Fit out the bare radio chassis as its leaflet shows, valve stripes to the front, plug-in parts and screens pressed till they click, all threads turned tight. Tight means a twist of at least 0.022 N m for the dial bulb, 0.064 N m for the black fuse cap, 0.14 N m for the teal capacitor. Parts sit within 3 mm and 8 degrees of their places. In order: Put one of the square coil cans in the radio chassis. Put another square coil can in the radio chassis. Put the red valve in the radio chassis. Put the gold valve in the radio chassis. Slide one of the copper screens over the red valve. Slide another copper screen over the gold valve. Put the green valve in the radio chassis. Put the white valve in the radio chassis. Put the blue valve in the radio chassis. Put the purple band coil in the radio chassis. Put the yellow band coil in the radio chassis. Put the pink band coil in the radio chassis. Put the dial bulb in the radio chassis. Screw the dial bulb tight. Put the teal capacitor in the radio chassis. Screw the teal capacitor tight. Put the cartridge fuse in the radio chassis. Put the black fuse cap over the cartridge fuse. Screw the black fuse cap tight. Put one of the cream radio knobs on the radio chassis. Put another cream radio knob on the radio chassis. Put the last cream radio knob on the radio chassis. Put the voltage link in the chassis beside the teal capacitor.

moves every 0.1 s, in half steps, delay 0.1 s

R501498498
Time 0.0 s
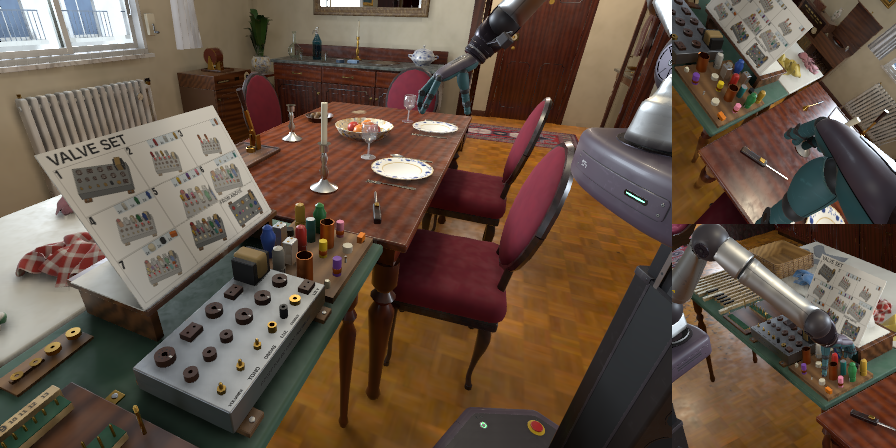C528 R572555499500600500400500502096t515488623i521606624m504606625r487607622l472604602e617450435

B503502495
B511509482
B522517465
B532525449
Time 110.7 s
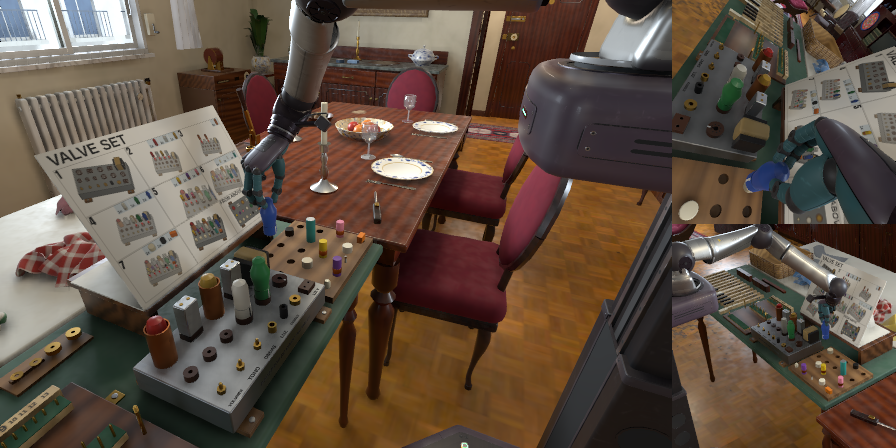C528 R466590431499600500432500427017t515530624i524562625m506563625r490541557l478541552e500492385

R541476375r500501499
R538502383t501514496r499501499
R533532401
R525552430
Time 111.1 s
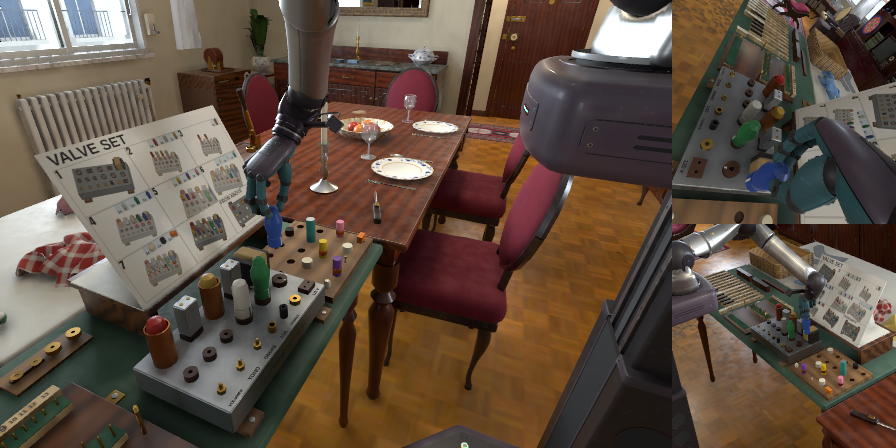C528 R472587411500600500432500427017t515530624i524562625m506563625r490542556l478541551e497482367

R515560460r500501500
R510546482
R503526495
R503510499
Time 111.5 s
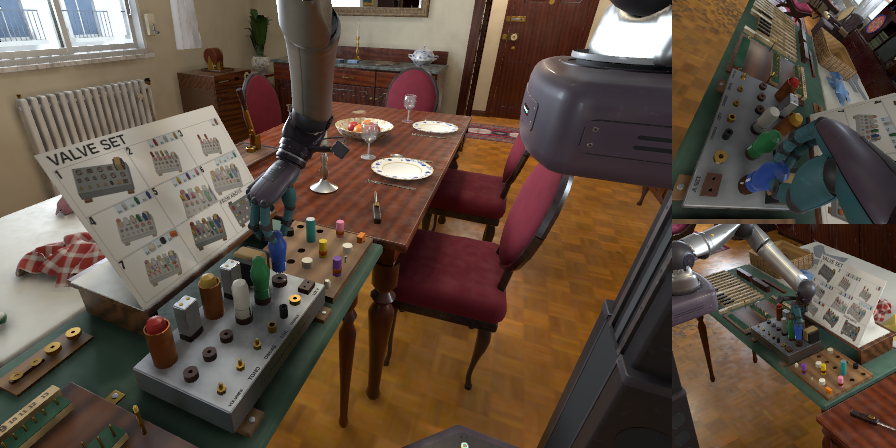C528 R474596404500600500432500427017t515530624i524562625m506563625r490543556l478542551e497486362

hold
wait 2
R502504501499500504500
R502510501500502507500
R503512502
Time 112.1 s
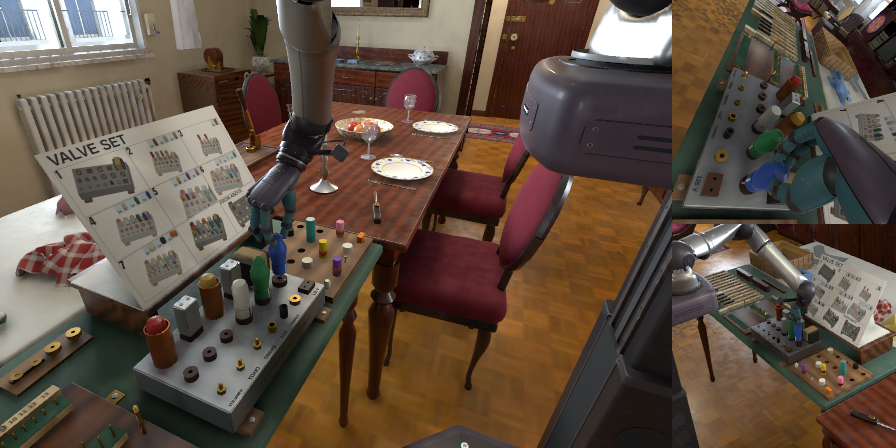C528 R474597403500600500432500426017t515530624i524562625m506563625r490543556l478542551e497487362

R503512502e500516500
R503512502
R503510499
R503508499
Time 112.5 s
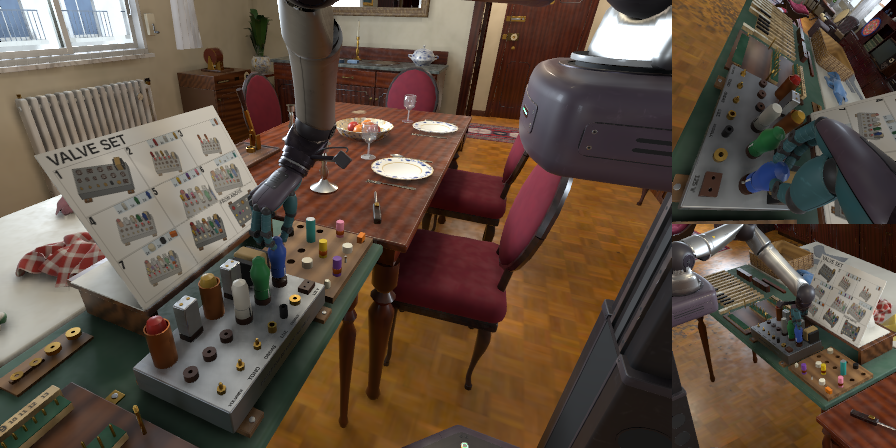C528 R474599404497600500432498427017t515530624i524562625m506563625r490543556l478542551e497489363

hold
hold
hold
Rt503518494i498491497m500491496
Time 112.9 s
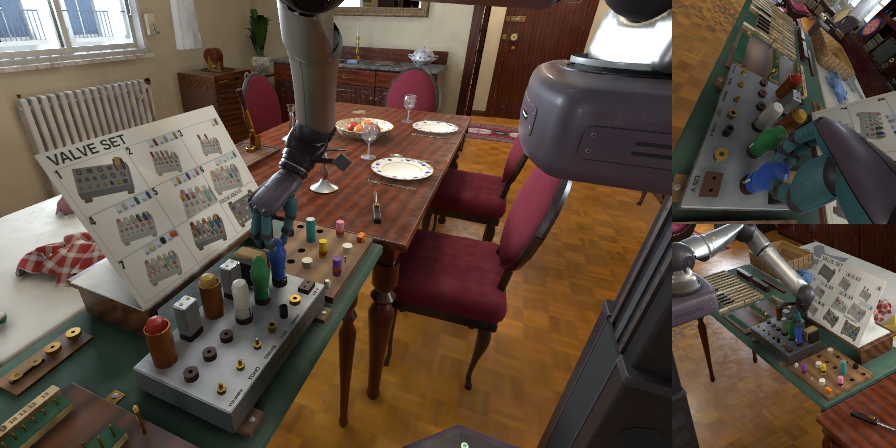C528 R474600403497600500432498427017t514531624i524562625m506563625r490543556l478542551e497489363

R503504502t504526490i498486495m499487494
R503510502t504528489m499486494
R503516502t504528489i498485495m499485494
R504520501m500485493
R506524502t504526490
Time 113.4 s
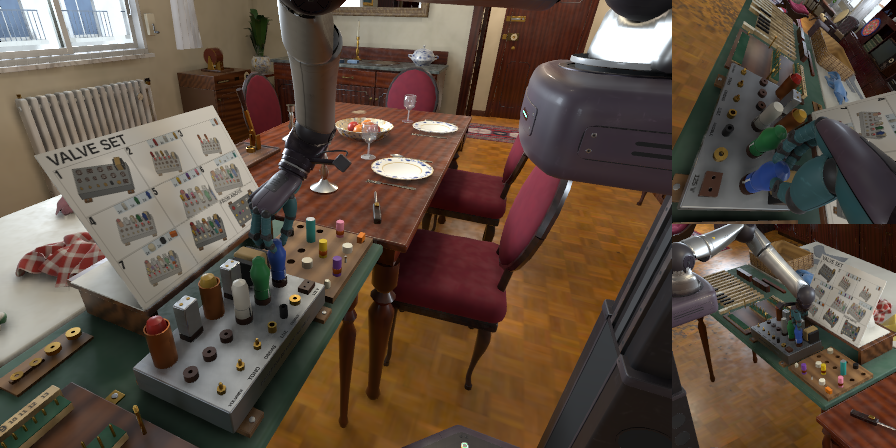C528 R474601404497600500432498427015t515532624i524561625m505563625r490543556l478542551e497490363

R506528502t504524491i497487495m500486494
R508530503t503523492i497489496m499488495
R506524502t503522492
R506522502t503522493m500489496
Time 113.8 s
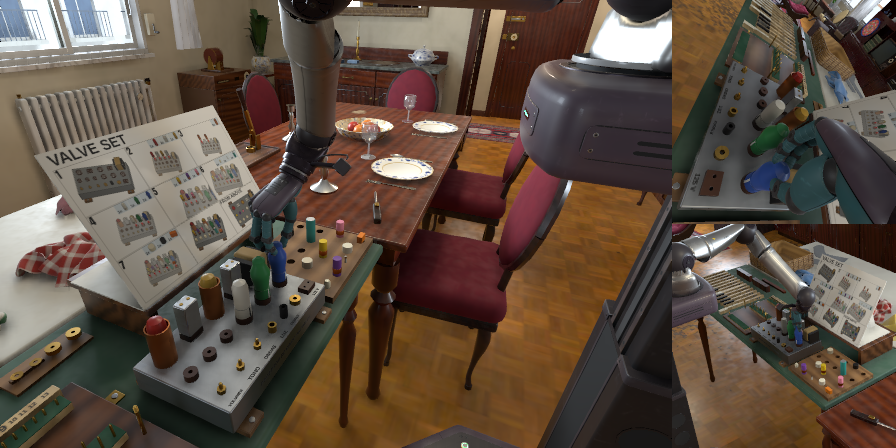C528 R474602404497600500432497427015t514531624i524560625m506563625r490543556l478542551e497491364

R504512501t503523492
R503504499t504526490i498487495m500487494
R503498499
R503494499m500486494
